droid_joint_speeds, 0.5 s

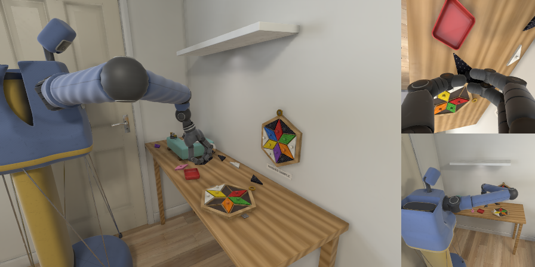R joints 108 73 -117 124 -73 -21 129, 653 -497 935, 32 -14 -94, 94 20 29, 3, tips 0 -15 159, 15 13 161, -15 8 158. Torso joints 708. Base. Camera 162 -1351 1355, 47 84 -27, 87 -50 -4

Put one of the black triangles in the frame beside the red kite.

[-0.12, -0.04, 0.02, -0.82, -0.02, 0.61, 0.03, 1.00, 0.000, 0.000, 0.000, 0.000, 0.000, 0.000, 0.000, 0.000, 0.000, 0.006, 0.000, 0.000, 0.000]
